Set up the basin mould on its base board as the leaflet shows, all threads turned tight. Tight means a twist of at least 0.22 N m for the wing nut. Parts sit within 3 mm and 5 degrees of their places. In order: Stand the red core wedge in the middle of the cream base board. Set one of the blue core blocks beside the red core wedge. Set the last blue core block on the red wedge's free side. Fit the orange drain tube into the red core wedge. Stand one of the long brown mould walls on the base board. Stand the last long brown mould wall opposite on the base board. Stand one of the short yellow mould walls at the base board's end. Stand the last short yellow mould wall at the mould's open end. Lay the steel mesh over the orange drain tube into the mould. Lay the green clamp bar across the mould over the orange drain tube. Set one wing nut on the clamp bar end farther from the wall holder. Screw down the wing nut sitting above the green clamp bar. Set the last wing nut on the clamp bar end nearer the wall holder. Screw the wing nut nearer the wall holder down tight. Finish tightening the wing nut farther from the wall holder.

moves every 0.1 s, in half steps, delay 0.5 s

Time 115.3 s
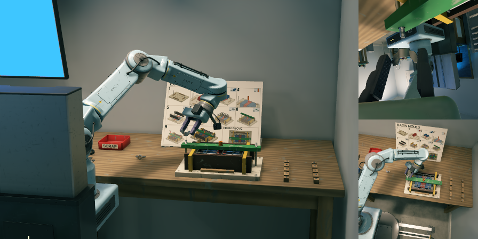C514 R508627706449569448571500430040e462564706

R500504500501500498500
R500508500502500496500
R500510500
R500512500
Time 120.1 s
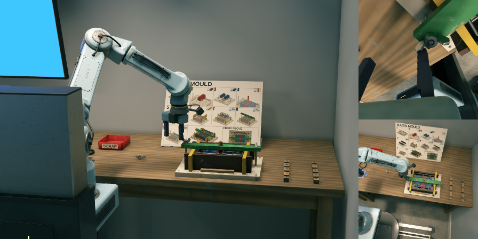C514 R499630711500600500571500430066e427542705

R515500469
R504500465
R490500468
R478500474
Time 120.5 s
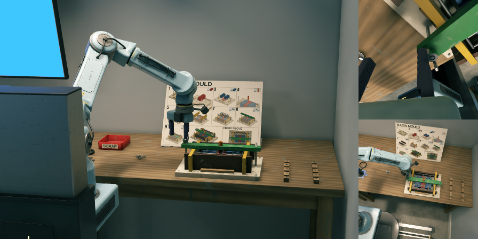C514 R505631714500600500571500430066e433544706

R469500485
R465500496
R468500510
R476500522
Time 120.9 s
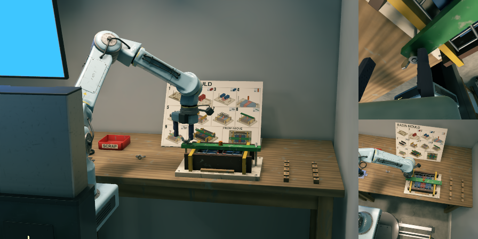C514 R507631708500600500571500430066e434542704

R484502532
R495502537
R510502534
R522500526
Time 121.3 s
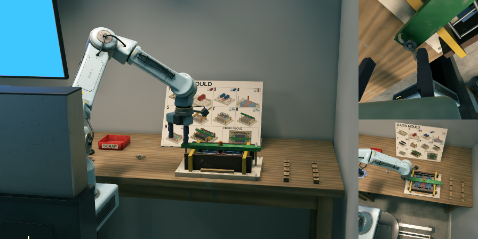C514 R501631705500600500571500430066e429540703

R531500515
R534500501
R533500488
R526500478
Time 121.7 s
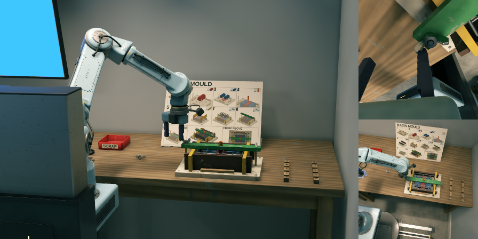C514 R499631711500600500571500430066e427542705

R515500469
R504500465
R490500468
R478500474
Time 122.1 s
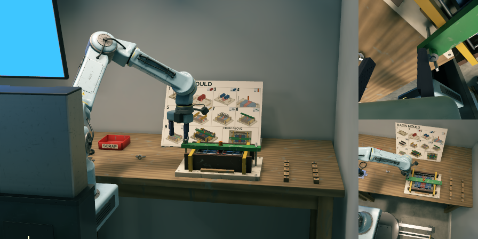C514 R505631714500600500571500430066e433544706

R469500485
R467500497
R480500502
R493500501
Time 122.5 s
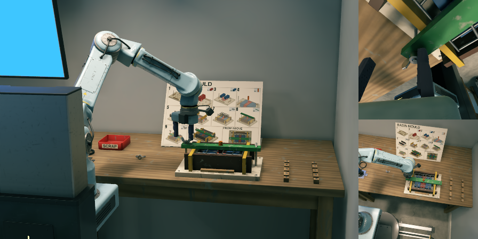C514 R507631708500600500571500430066e434542704

hold
hold
R487500510
R479502519
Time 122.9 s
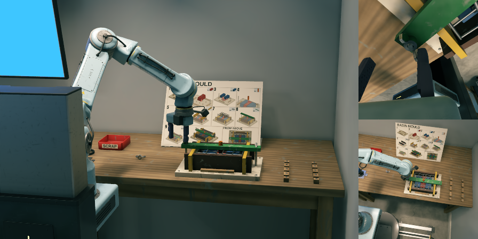C514 R501631705500600500571500430066e430540703

R481502531
R494500534
R509500532
R517500527
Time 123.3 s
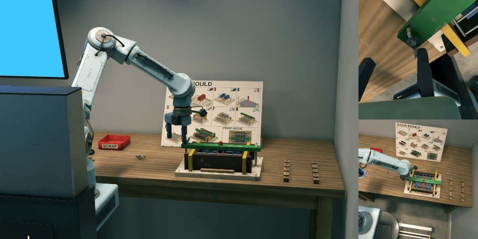C514 R500631705500600500571500430066e429540703

R525502517
R532502507
R532500491
R527498483
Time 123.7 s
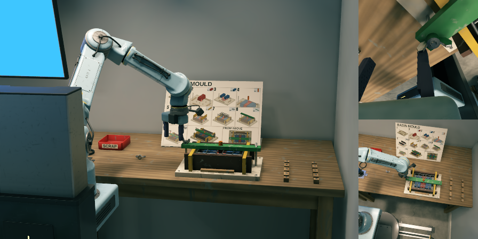C514 R499631712500600500571500430066e427542705

R516500487
hold
R501500498
hold
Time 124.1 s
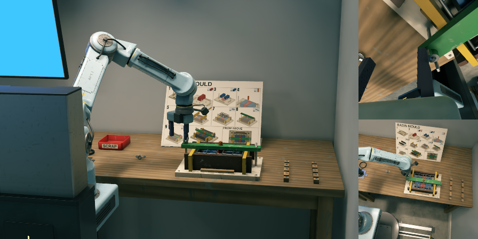C514 R504631714500600500571500430066e432545706

hold
hold
R497480501
R493462506
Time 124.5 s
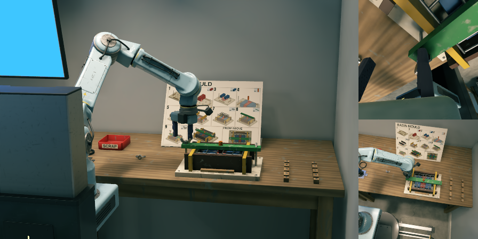C514 R507631712500600500571500430066e434545706

R486462512499496502500
R477478519496490505500
R456502534492480510500
R436522545488474512500
R429534551486470512500
R429538551486470512494
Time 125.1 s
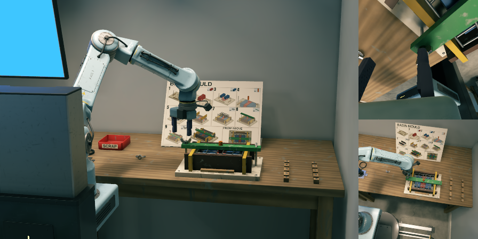C514 R505625713499600500572500431066e431542704

R429538551485470511500
R428540553483468510500
R430540549484470508500
R433544548485470509500
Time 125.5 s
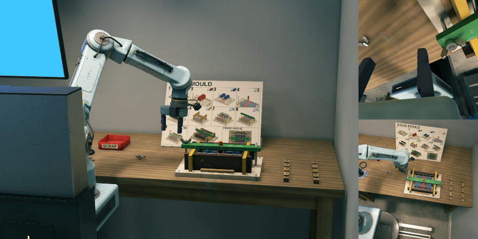C514 R493629722493599491583501445066e425544707

R440552545486474507500
R456556534490480504500
R475538518495488502500
R491514505497496501500
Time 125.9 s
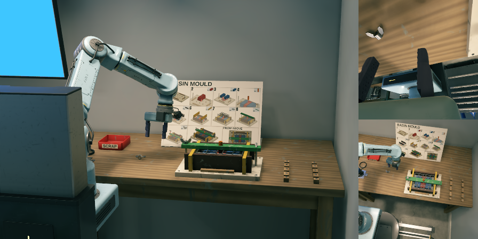C514 R477637733489597477594502465060e418550713

hold
hold
R488518478500500500492
R477536460500498500500
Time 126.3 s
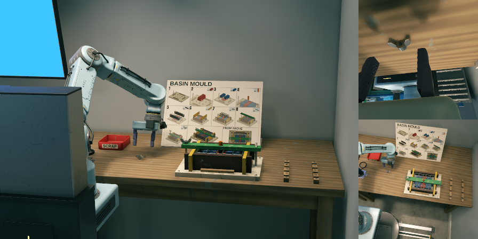C514 R467648740490594467598504480060e413559718

R478538469
R490530492
R497518501
hold
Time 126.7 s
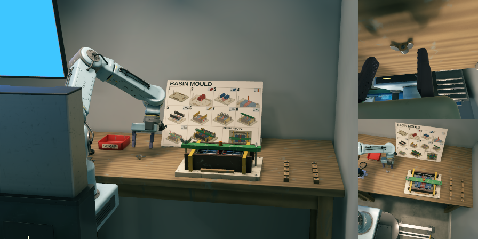C514 R466649738490594467598504480058e413559718

hold
R500500500502500501460
R500500500502500501460
R501500498500500500460
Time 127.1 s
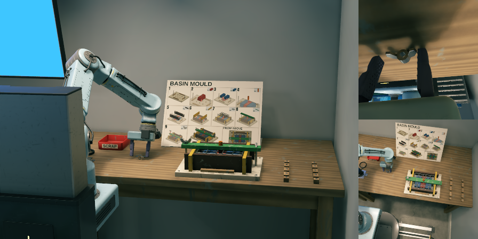C514 R463656734490594467598504481052e410561719

R500500500500500500460
R500500500500500500490
R500500500500500500490
R500500500500500500490
hold
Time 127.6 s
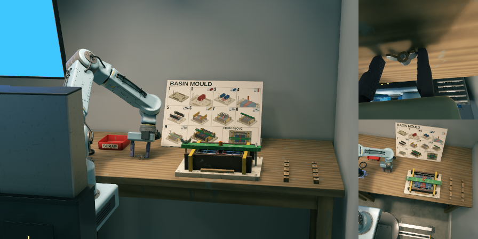C514 R463656734490594468598504481042e410560719

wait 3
R500466500
R500430500
R503414499502500501500
R510418498504500500500
R529428488512500498500
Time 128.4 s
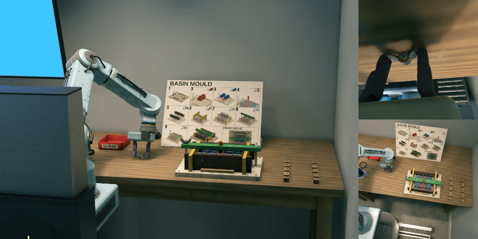C514 R463656734490594468598504481040e410560719

R552440480519500495500
R573460474528502494500
R582478469534502492500
R590488466534502490500
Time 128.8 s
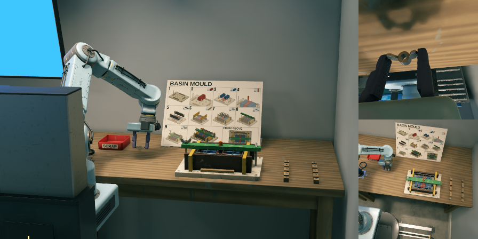C514 R464642734490594469598504481040e410550712

R590490466536500491500
R588492470536500491500
R589492468536502491500
R587492469536502491500
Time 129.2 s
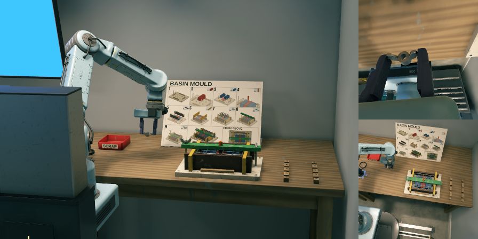C514 R476631730493599485598504481040e418540704

R592490467536500491500
R590490466536500491500
R587490469536500491500
R587490467535502493500
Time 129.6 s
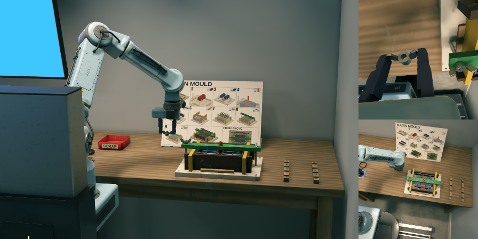C514 R496628723499599512598503481040e433533695

R587488467535502493500
R587490467536500491500
R590488466536500491500
R587488467536500491500
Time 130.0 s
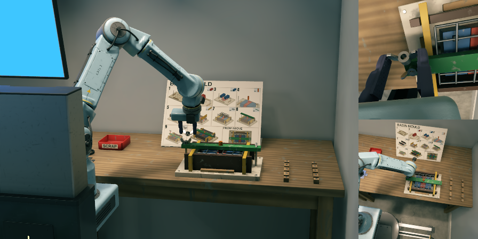C514 R516626716505592539598502481040e450531684

R587488467536502491500
R591488464536502491500
R588488465536500491500
R589492463538500492500
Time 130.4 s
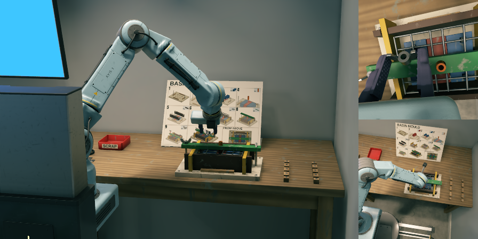C514 R535624709511578562598502481040e468534674

R584500465536500491500
R567522474527502492500
R544542482519502495500
R521530491
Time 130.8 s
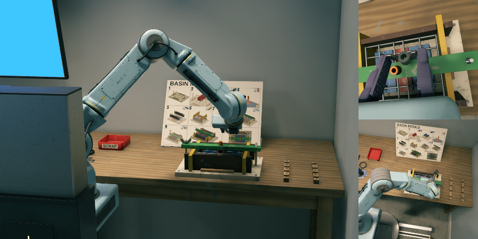C514 R555621702516558580598501480040e484543663

hold
R499500502500500500500
hold
hold
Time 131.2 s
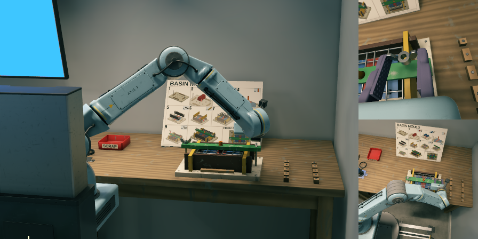C514 R571624695519537591598500480040e498556653

R497504501
R497510501
R500514500
R500514500
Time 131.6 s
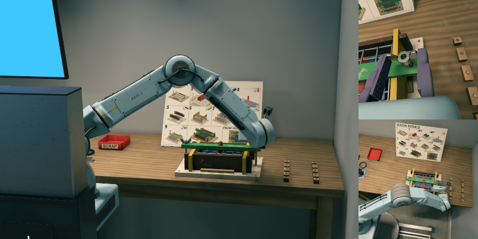C514 R573626694519534592598501480040e499558653

hold
hold
hold
R500508500
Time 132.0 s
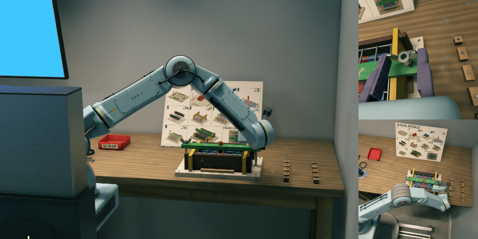C514 R572628695519534592598501480040e500559653

R500512500
R500510500
R499504502500500500510
R499504502500500500508
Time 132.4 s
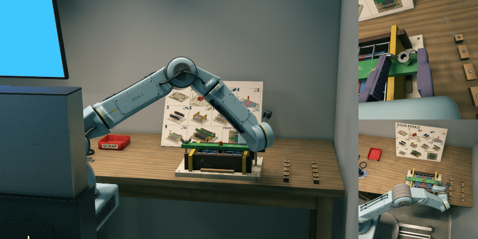C514 R572629694519534592598500480040e500560653

hold
hold
R499500502497500501517
R504498502490500502500
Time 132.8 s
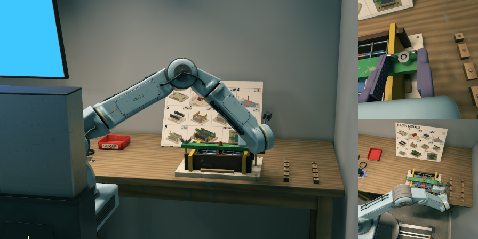C514 R573631694519534592598500479041e500561653

R506498502481498505500
R506498502472498506500
R504500502466500508500
R501500503466500508500
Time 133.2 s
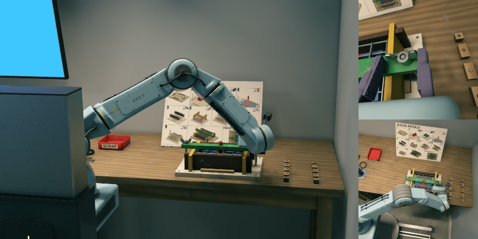C514 R573631694519535592598501479049e500561653

R501502503465500507500
R501500503465500507500
R499500502465502507500
R500500500465502507500
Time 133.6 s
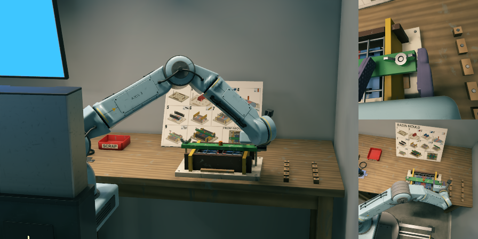C514 R574631695517552584598501480066e498559658

R502498501465500507500
R502498501465500507500
R499500502466500508500
R499500502466500508500
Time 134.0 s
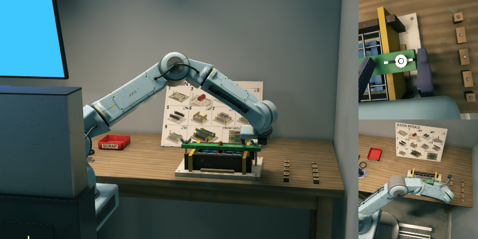C514 R574631695514573567598501479066e494558667

R500500500464500509500
R500498500464500509500
R502498501465500507500
R500498500465500507500
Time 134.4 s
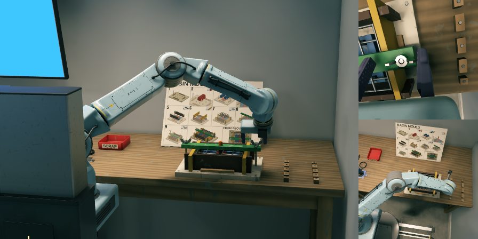C514 R574631695509589546598500479066e491560674

R499498502466500508500
R494498510476500505500
R487502521486500503500
R480502518493500501500
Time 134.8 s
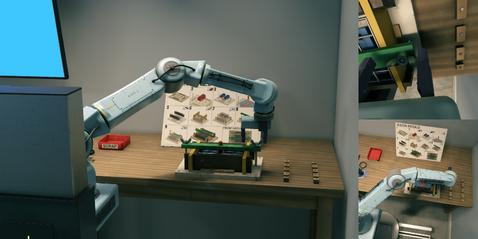C514 R574630695504598520598500480066e492567680

R478504506
R489500489
R505500476
R504500469
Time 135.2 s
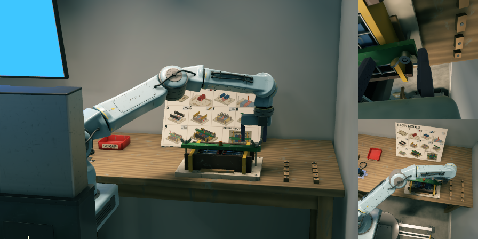C514 R572630698500600502598500479066e492573683

R492500466e490486502
R479500472
R471500481
R467500497
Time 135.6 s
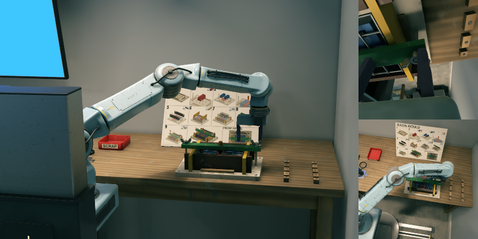C514 R570631696500600501598501479066e490571685

R468500510
R475500524
R483500532
R496500535
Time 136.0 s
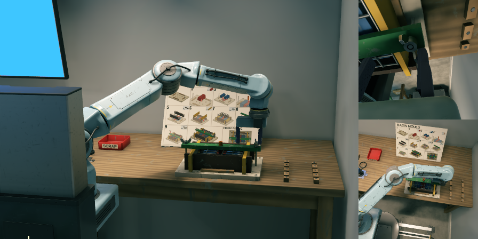C514 R567631691500600501598500479066e486566686

R510500534
R521502528
R529502519
R533500503
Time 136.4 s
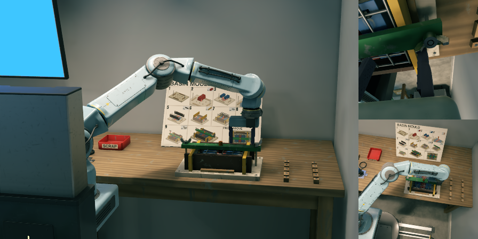C514 R562631694500600501598500479066e482563690

R532500490
R526500478
R517500470
R504502465
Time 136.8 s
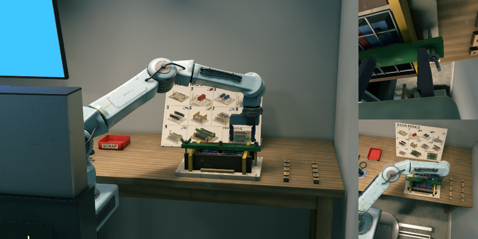C514 R565631700500600501598501479066e485568689

R492502466
R479500472
R471498481
R467500497
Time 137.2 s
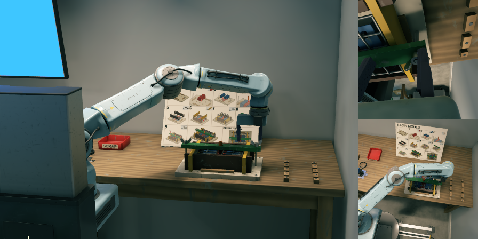C514 R570631697500600501598501479066e490571685

R468500510
R473500523
R483500530
R492500520
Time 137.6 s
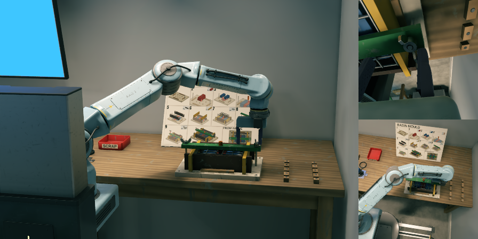C514 R567631691500600501598500479066e487566686

R496500509
hold
hold
R505500515
